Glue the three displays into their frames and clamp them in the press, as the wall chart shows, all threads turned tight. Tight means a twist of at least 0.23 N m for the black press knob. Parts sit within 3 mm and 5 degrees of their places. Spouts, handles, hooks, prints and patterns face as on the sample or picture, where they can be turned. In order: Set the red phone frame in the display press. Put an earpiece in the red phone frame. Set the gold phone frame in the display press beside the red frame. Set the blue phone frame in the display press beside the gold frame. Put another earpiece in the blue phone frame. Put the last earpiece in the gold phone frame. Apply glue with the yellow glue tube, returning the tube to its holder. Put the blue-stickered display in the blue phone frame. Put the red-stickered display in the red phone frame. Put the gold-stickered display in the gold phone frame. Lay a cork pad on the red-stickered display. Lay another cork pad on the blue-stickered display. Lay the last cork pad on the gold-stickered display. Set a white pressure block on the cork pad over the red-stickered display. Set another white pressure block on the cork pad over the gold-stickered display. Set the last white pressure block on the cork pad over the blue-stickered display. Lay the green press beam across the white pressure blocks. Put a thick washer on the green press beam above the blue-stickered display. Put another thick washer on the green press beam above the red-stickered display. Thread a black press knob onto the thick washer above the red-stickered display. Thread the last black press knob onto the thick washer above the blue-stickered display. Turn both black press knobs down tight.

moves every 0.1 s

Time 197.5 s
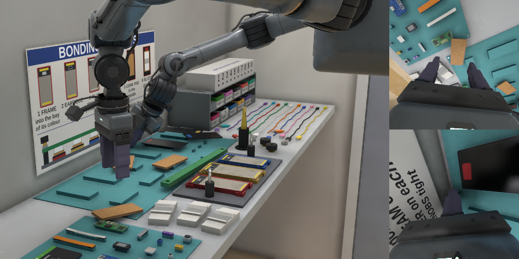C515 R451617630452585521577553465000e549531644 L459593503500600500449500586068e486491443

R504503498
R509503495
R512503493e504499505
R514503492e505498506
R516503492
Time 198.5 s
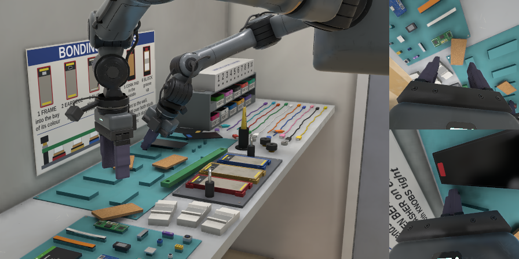C515 R462617623451585522577553465000e555531649 L459593503501600500449500586068e485491443

R507503496
hold
hold
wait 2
R505498499
R507494498499501499500
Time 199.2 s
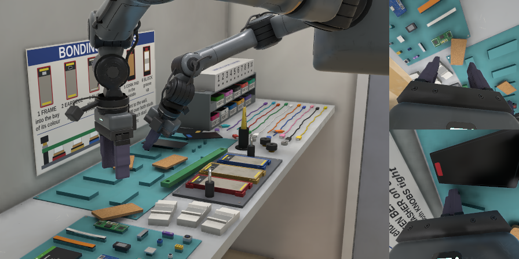C515 R464617622451585521577553465000e555531650 L459593503500600500449500586068e485491443

R503491499495506497500
R499490500491511495514
R498492500488517493500
R500496500486521491500
R500497499485524489500
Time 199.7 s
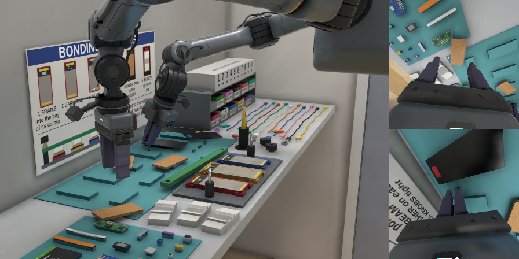C515 R465613622465593516570537439014e552531646 L459593503501600500449500586068e485491443

R499498500486525488500
R499498500488525488500
R499499500489525488500
R499499499492522489500
R500500500494518490500
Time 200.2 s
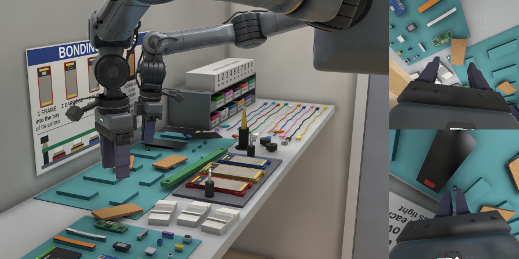C515 R464612622492600504538506408014e540528631 L459593503500600500449500586068e485491443

R500501500496513493500
R500501501498507496500
R501501501500504498500
hold
hold
